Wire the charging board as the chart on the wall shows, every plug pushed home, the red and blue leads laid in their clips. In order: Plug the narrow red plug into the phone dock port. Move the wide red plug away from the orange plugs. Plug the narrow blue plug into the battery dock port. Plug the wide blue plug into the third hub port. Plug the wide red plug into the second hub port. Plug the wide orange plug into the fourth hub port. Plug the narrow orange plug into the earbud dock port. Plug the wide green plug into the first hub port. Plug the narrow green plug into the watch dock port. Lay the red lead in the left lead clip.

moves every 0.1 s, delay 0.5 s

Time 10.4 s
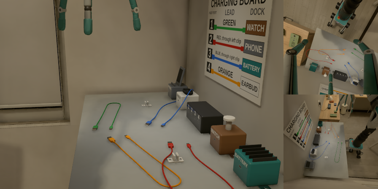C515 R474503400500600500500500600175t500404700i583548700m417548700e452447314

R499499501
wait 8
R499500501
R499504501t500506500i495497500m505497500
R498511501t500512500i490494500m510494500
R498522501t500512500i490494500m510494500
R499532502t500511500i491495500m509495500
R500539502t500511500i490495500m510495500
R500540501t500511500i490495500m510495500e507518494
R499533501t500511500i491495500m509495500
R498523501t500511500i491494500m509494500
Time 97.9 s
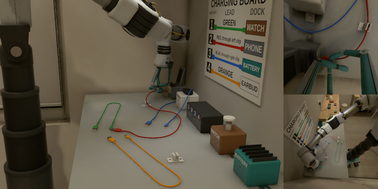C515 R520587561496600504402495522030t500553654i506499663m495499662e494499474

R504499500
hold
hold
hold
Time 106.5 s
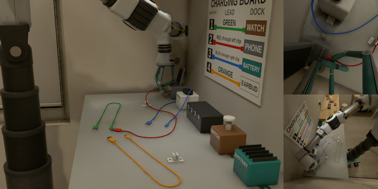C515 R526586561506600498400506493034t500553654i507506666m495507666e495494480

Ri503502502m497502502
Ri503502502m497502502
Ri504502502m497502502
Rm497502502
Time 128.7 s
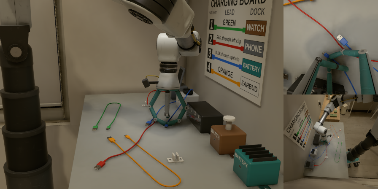C515 R519593476499599490514510599031t500553654i506498668m494498668e502486403

R496451516499494500500
R496450521499492500500
R495449526499490500500
R495448528500489500500
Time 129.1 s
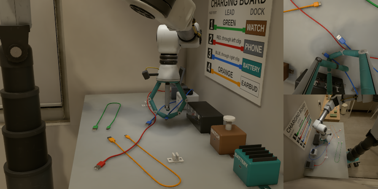C515 R519584476499599490513510599031t500553654i506498668m494498668e502484402

R494446530500488500500
R492444530500488500500
R485442527499487500500
R477443519499488500500e510477514
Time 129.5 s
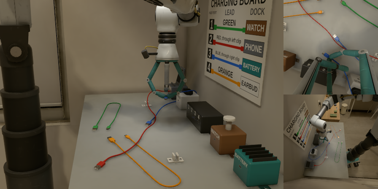C515 R518568482500599490506510599031t500553654i506498668m494498668e505477403

R464453503499490500500
R456465488500493500500
R459479481500496501500
R470487483500498501500
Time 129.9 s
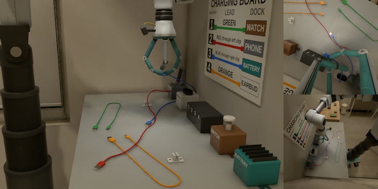C515 R517549491502599490492510599031t500553654i506498668m494498668e509472410

R483494491
hold
R497499500
hold
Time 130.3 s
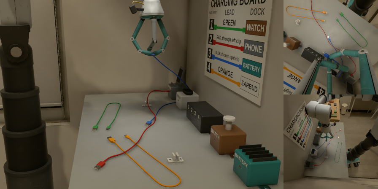C515 R505534492503599490481511598031t500553654i506498668m494498668e512465412

hold
R498502494
R496507485500500499500
R494515470
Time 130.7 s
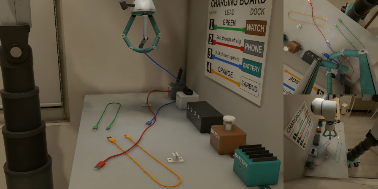C515 R500532489502599490480510597031t500553654i506498668m494498668e511465409

R492522457500500498500
R492527447500500498500
R493530443
R499535444500500498500e464494442
R506540447e464493449
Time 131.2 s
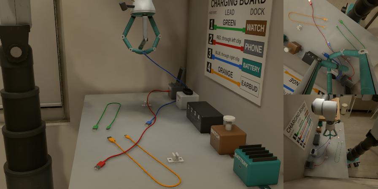C515 R499534486503599490480511597031t500553654i506498668m494498668e510465407

R515544453e467496458
R521547457
R526549460
R528550460
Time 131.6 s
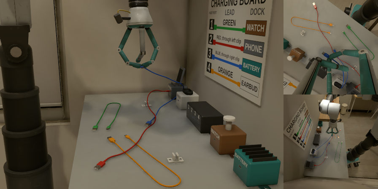C515 R497543468505599490480511597031t500553654i506498668m494498668e502466390

R528549459
R526547456
R523541453501500499500
R519534451
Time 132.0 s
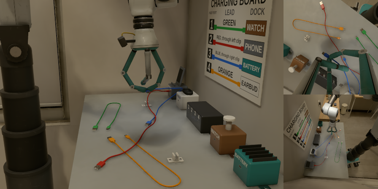C515 R503559452505599490480511597031t500553654i506498668m494498668e491465375

R515525450502500499500
R511517452503500499500
R508509455
R505503460503500500500
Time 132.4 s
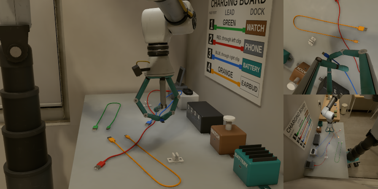C515 R513576437505599490480511597031t500553654i506498668m494498668e485466369

R503500470
R502499480
R500499491
hold
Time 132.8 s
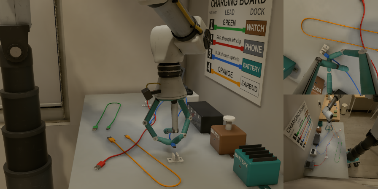C515 R518585421505600492480508598031t500553654i506498668m494498668e478464363

hold
hold
hold
hold
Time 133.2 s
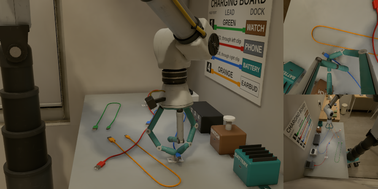C515 R520586411505600495480506598031t500553654i506498668m494498668e473460358

hold
hold
R500500501500501500500
R500503500
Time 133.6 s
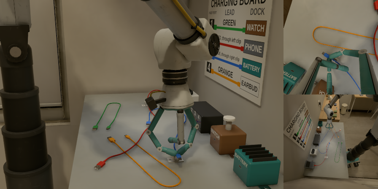C515 R520586410505600495480506598031t500553654i506498668m494498668e472459358

R501507499501502501500
R500510497
R500509493502501501500
R501507488
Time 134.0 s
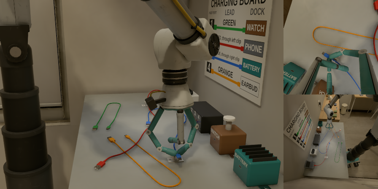C515 R520586410505600495480506598031t500553654i506498668m494498668e472459358

R501502483502500500500
R502499479
R502498476499499499500
R503499475495496499500
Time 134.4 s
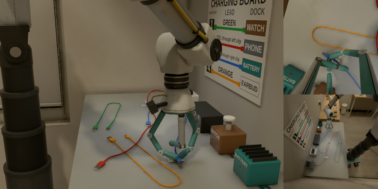C515 R520589409504600495482505598031t500553654i506498668m494498668e473460359

R504502476489489497500
R505503479484481496500
R506502485486472496500
R507500488491466497500
